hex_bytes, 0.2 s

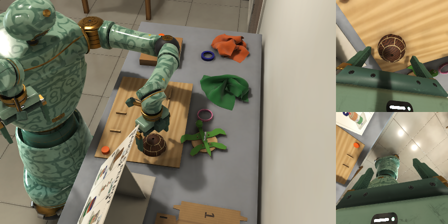R -409 812 677, 0 100 0, -74 0 -68, 110. L -54 990 780, 0 100 1, 70 0 71, 110. Base. Camera 1047, 0 74 67, 100 0 0

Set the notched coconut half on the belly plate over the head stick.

8008008008008008000007FA7F89088007FE7F2006800800800
